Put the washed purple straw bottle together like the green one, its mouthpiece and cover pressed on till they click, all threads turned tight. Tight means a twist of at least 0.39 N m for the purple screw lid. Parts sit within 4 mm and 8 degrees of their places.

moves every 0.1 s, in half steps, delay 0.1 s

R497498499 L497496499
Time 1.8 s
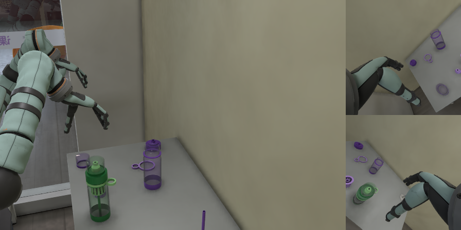C525 R440607462500600500594500535080t513490603i518589604m503590605e411604392 L404616561500600500406500465081t513510603i518411604m503410605e337615594

R495490497 L495490497e499494498
R492474496501500497500e489476497 L492476496e488474495
R491458497e481456493 L491458497501500497500e479454492
R488448495e480444496 L490446495e478442490
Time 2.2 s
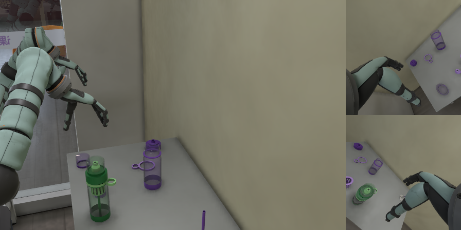C525 R440602462501600500594499535080t513490603i518589604m503590605e408598391 L404611561501600500406501465081t513510603i518411604m503410605e334609593

R492442496e481442500 L492442496e484440488
R499448498e484444503 L497448499e488444489
R504456501e486448502 L503454501e489450491
R503460501e487452500 L503460501e489452493
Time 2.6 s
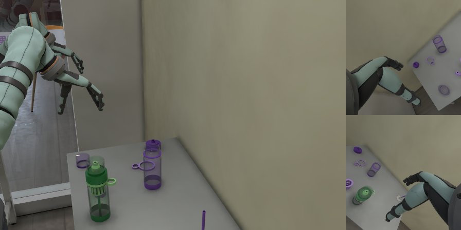C525 R439591462501600500594499535080t513490603i518589604m503590605e404585391 L403600561501600500406501465081t513510603i518411604m503410605e330596591

R500460500e487452500 L500460500e489454493
R499458498e488454502 L499460498e491454492
R500462500e490456503 L499462498e494458494
R501466502e492458502 L502464499e494458494
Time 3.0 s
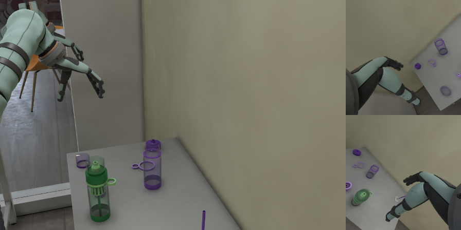C525 R439582462501600500594499535080t513490603i518589604m503590605e400575390 L403591561501600500406501465081t513510603i518411604m503410605e328586589

R503468501500500500500e492458501 L503468501e494458494
R504478501e496466499 L503480501e495466497
R504494501e500484500 L503494501498500501500
R502502499501500502500 L502500499
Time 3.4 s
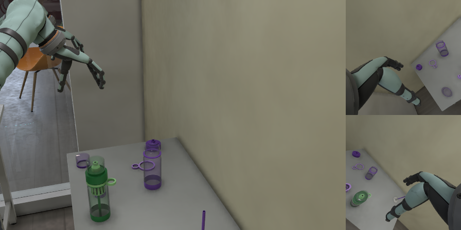C525 R440578462500600500594500535080t513490603i518589604m503590605e399568390 L404587561501600499406500465081t513510603i518411604m503410605e326578588

hold
hold
R495492497499500498500 L495492497502500499500
L493492498 B501500500
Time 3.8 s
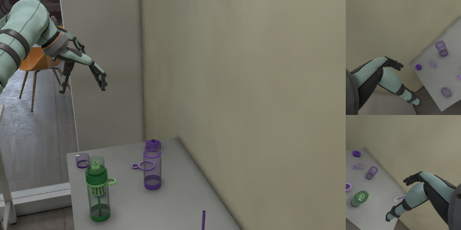C525 R441579462500600500594500535080t513490603i518589604m503590605e399568390 L405588562500600500406500465081t513510603i518411604m503410605e326579588

B507499499
B520497497
B533496495
B544495493
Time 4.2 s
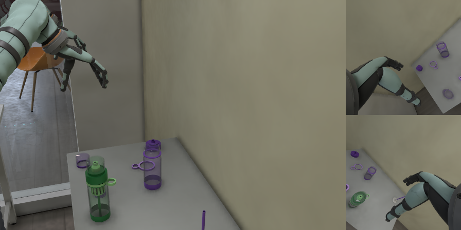C525 R446578462501600500594499534080t513490603i518589604m503590605e406568391 L411587562501600500406501466081t513510603i518411604m503410605e336579590

B551494492
B553493492
B550493493
B543494494
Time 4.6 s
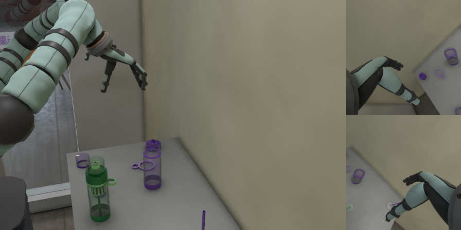C525 R472580465499600500595501532080t513490603i518589604m503590605e427568394 L439588566500600500405500468081t513510603i518411604m503410605e360579594

B533496495
B520498496
hold
hold
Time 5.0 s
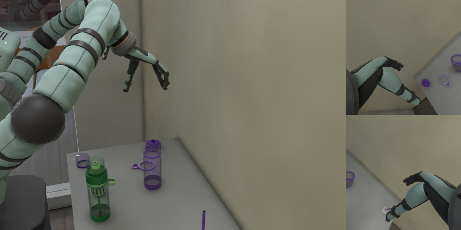C525 R481579465500600500595500531080t513490603i518589604m503590605e435568394 L449588566500600500405500469081t513510603i518411604m503410605e371578596

R489494499
hold
hold
hold
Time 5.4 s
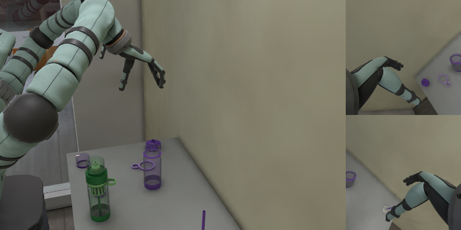C525 R479579465500600500595500531080t513490603i518589604m503590605e435568395 L447587566500600500405500469081t513510603i518411604m503410605e371579596

hold
hold
hold
hold
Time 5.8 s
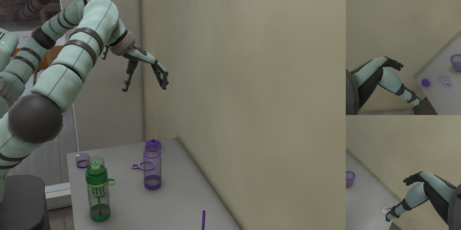C525 R479579465500600500595500531080t513490603i518589604m503590605e435568395 L448587566500600500405500469081t513510603i518411604m503410605e371579596

L507528496500512500500
L518560492500522500500t500489503i500507502m500504501
L522578491500530500500t500498501i500502501m500502500
L524588488500534500500t500487502i500508502m500506500
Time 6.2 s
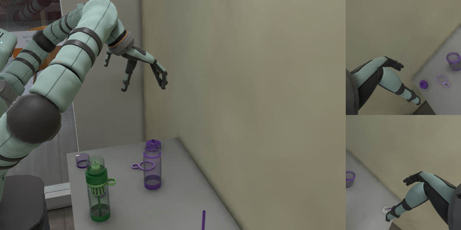C525 R480579465500600500595500531080t513490603i518589604m503590605e435568395 L451599564500600500401500483079t513505605i518415606m503413606e372585599

L524592488499536498500t500503499i500499499m500501499
L521592487497536499500i500498499
L521592487497536499500i500496499m500498500
L523592486500536500500
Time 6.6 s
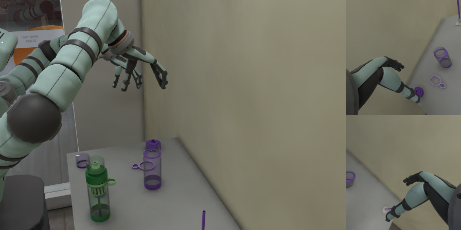C525 R479579465500600500595500531080t513490603i518589604m503590605e435568395 L457620562501600499401501511080t513506604i518414605m503414605e373597603

L525592488500534500500
L524594488499534498500
L522594489499536498500
L522592489499536498500
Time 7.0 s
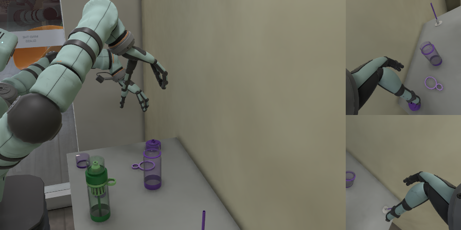C525 R479579465500600500595500531080t513490603i518589604m503590605e435568395 L462641560501600499407501537081t513508604i518414605m503413605e377609604

L521592487500536500500
L521594487500536500500
L522594489499536498500
L522592489499536498500
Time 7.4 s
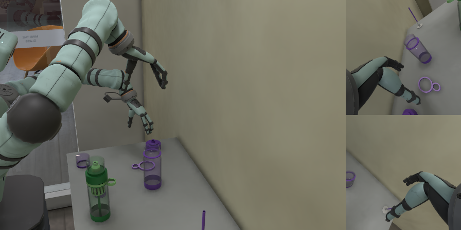C525 R479579465500600500595500531080t513490603i518589604m503590605e435568395 L468663557501600498421501561081t513508604i518414605m503413605e383623602

L520590489501534497500
L518584490501532497500
L514570491499526498500
L508552493500520500500
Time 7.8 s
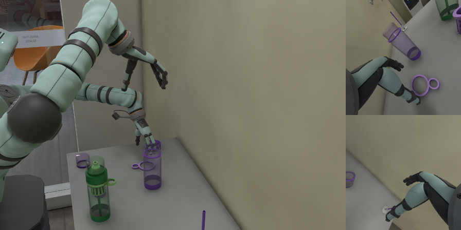C525 R479579465500600500595500531080t513490603i518589604m503590605e435568395 L472682555501600498437502578081t513508604i518414605m503413605e389636597

L503526495502512499500
hold
hold
hold
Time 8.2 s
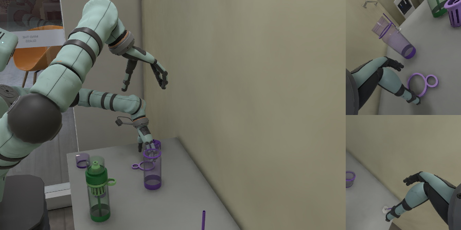C525 R479579465500600500595500531080t513490603i518589604m503590605e435568394 L473685555501600498441502581081t513508604i518414605m503413605e390639595

L498496501
hold
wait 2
L497494499
L497492499
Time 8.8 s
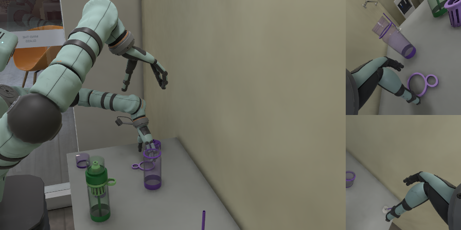C525 R479579465500600500595500531080t513490603i518589604m503590605e435568394 L473685555501600499441502581081t513508604i518414605m503413605e390639595

hold
hold
hold
L499512498
L499528496503500501500e508510491
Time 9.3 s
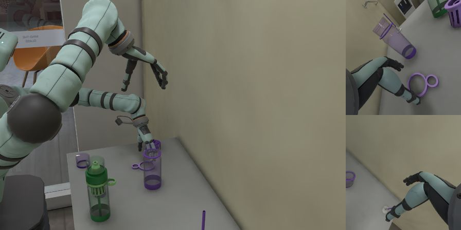C525 R479579465500600500595500531080t513490603i518589604m503590605e435568394 L473685555501600499441502581081t513508604i518414605m503413605e390639595

L499538498e509514489
L499538498
L497532499
L498522501
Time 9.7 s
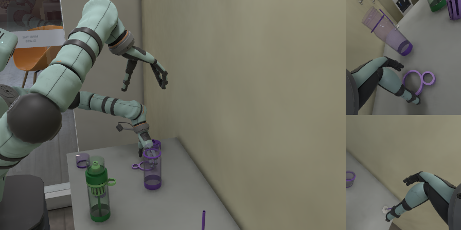C525 R479579465500600500595500531080t513490603i518589604m503590605e435568394 L473694554500600499441501581081t513508604i518414605m503413605e391643593

L497512499
L497506499
L497500499
hold
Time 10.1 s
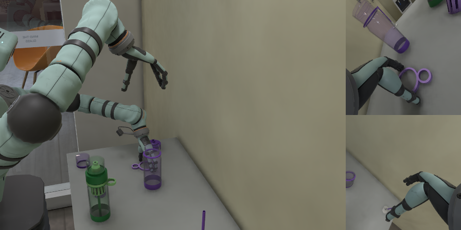C525 R479579465500600500595500531080t513490603i518589604m503590605e435568394 L473697555500600500441501581081t513508604i518414605m504413605e391644593

hold
Lt500495500i500504500m500503500
Lt500489500i500509500m500508500
Lt500488500i500512500m500512500
Lt500494500i500505500m500511500
Lt500499500i500501500m500505500
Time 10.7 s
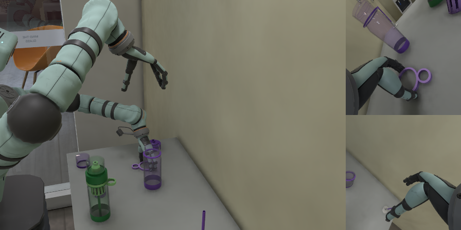C525 R479579465500600500595500531080t513490603i518589604m503590605e435568394 L473697555500600500441501581063t513498604i518423605m504423605e391644593

Lt500495500i500502500m500499500
Lt500490500i500506500m500501500
Lt500485500i500509500m500503500
Lt500485500m500504500
Lt501485500i499510500m500505500
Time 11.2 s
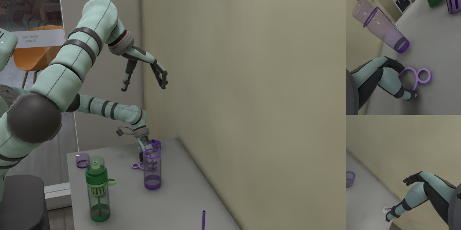C525 R479579465500600500595500531080t513490603i518589604m503590605e435568394 L473697555500600500441501581061t513497604i518424605m504423605e391644593

hold
hold
L497464499
L499428498
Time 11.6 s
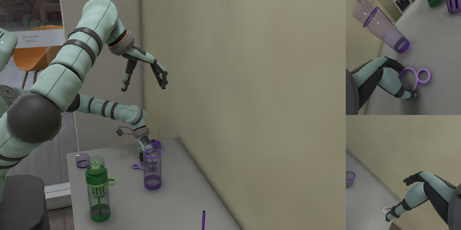C525 R479579465500600500595500531080t513490603i518589604m503590605e435568394 L473696555500600500441501581061t513497604i518424605m503423605e391642593

L499404498
L499392496
L498388494
L499388492
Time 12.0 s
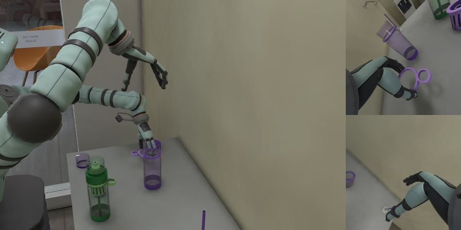C525 R479579465500600500595500531080t513490603i518589604m503590605e435568394 L473675554501600500441501581061t513497604i518424605m503423605e392631596

L501388485
L502388480
L503392472e524440484
L507402458e530444476
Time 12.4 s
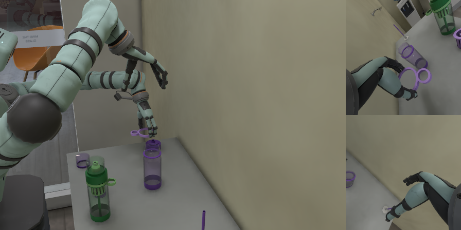C525 R479579465500600500595500531080t513490603i518589604m503590605e435568394 L474651551501600500441501581061t513497604i518424605m503423605e395618595

L512434433e536464467
L516474413497500499500
L517512410
L515538417
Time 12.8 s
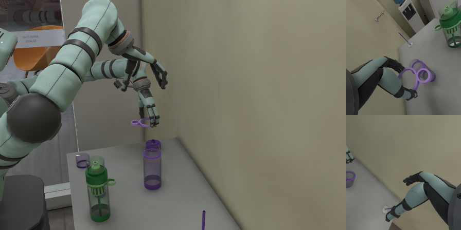C525 R479579465500600500595500531080t513490603i518589604m503590605e435568395 L477641535501600499441501581061t513497604i518424605m503423605e403614587

L511540436
L506528454
L500516475
L499506490
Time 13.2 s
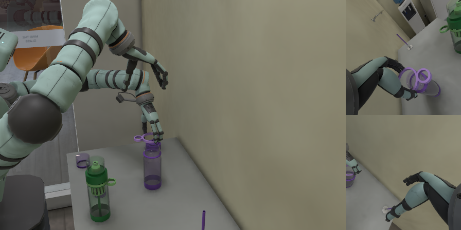C525 R480579465500600500595500531080t513490603i518589604m503590605e435568394 L480649522500600499441501581061t513497604i518424605m503423605e408618582

hold
hold
hold
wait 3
L496512499
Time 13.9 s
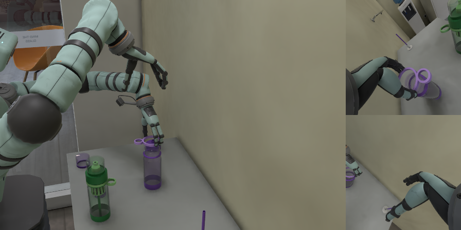C525 R479579465500600500595500531080t513490603i518589604m503590605e435568394 L480649522501600499441502581061t513497604i518424605m503423605e408618582

L496526499
L496532499
L498530501
L498526501
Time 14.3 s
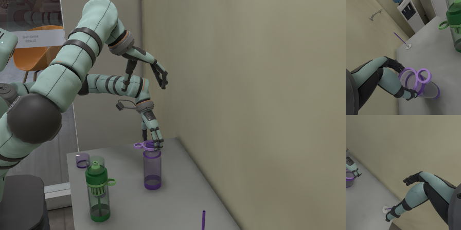C525 R479579465500600500595500531080t513490603i518589604m503590605e435568394 L480655522501600499441502581061t513497604i518424605m503423605e408622582

L496520501
L496512499
L497506499
hold
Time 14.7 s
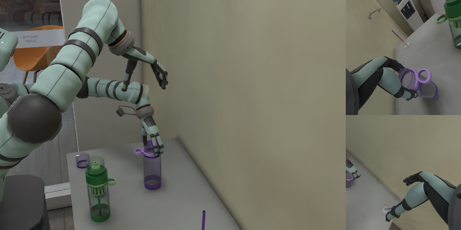C525 R479579465500600500595500531080t513490603i518589604m503590605e435568394 L480660522501600499441502581061t513497604i518424605m503423605e407624583

L498498501
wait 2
Lt500493500i500505500m500502500
Lt499500500i500501500m500501500
Lt500501500i500499500m500499500
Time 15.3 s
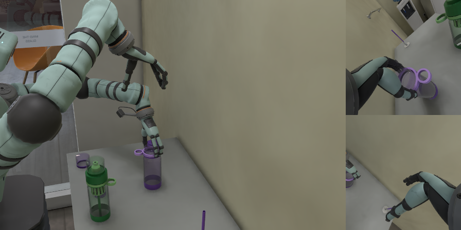C525 R479579465500600500595500531080t513490603i518589604m503590605e435568394 L480660522501600499441502581061t513497604i518423605m503423605e407624583

Lt500501500i500498500m500498500
Lt500501500i500498500m500497500
L498496501500502500500t500502500i500497500m500497500
Lt500508500i500493500m500493500
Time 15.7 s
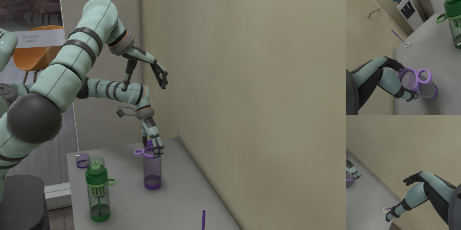C525 R479579465500600500595500531080t513490603i518589604m503590605e435568394 L480660522501600499441502581066t512499604i518421605m503421605e407624582

Lt500507500i500495500m500495500
L496494499t500504500
L496484499
L497462499
